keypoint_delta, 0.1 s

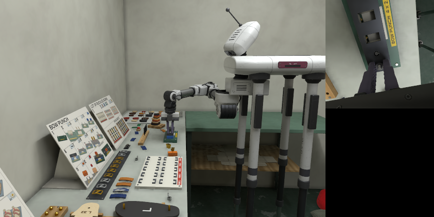R 44 451 1625, 0 100 0, 100 0 -9, 15. Base. Camera 516, 0 18 98, 100 1 0

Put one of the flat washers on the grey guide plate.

R500501500490500501510500499 B500500500
